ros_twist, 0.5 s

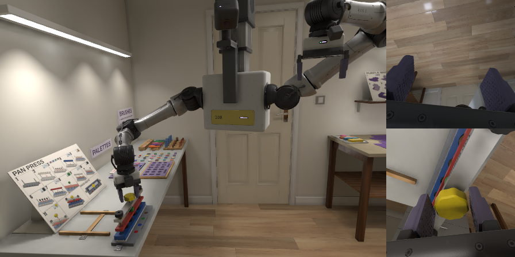R 476 -320 912, 0 0 -100, -83 56 0, 50. L 342 336 1347, 0 0 -100, 0 -100 0, 94. Base. Camera 1069 288 1333, -88 -44 -19, -44 90 -5

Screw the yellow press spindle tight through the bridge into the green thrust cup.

right_twist: {linear: {x: 0.001, y: 0.001, z: 0.000}, angular: {x: 0.00, y: 0.00, z: 0.61}}
right_gripper: {position: 0.050}
left_twist: {linear: {x: 0.000, y: 0.000, z: 0.000}, angular: {x: 0.00, y: 0.00, z: 0.00}}
left_gripper: {position: 0.094}
cmd_vel: {linear: {x: 0.000, y: 0.000}, angular: {z: 0.000}}
